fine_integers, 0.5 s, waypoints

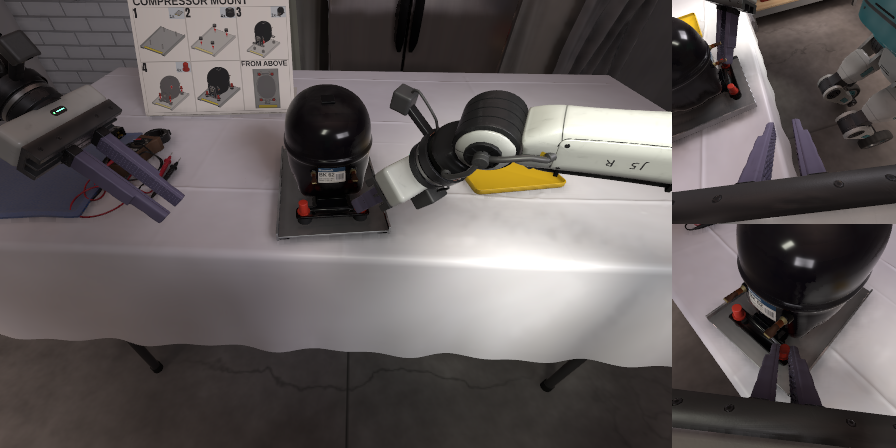R 583 -20 814, 47 44 -77, 68 -73 0, 14. L 481 262 880, -11 -68 -72, -99 16 0, 25. Base. Head 3 44. Camera 152 5 1168, 72 4 -69, 6 -100 0
58251,-1977,81441,-25469,-10018,-9275,1416,48131,26221,88029,16109,-18883,6499,2541,0,0,0,584,7600

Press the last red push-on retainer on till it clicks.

58262,-2055,81642,-25480,-10024,-9264,2439,48128,26202,88050,16107,-18888,6501,2541,-17,-13,-4,581,7598
